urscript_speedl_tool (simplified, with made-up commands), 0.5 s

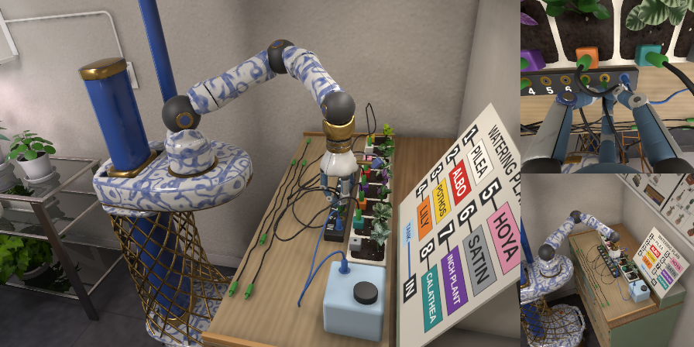R 142 565 804, -1 100 -3, -76 -2 -65, 0, tips 0 -12 146, 4 1 145, -7 5 148. Base. Camera 661, -6 50 87, 99 11 0

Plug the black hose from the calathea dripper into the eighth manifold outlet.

speedl(in_tool([0.002, 0.002, 0.019, 0.00, 0.00, 0.00]), a=5)
rq_move(255)
set_thumb([0.000, 0.000, 0.000])
set_index([0.000, 0.000, 0.000])
set_middle([0.000, 0.000, 0.000])
set_base([0.000, 0.000, 0.000])
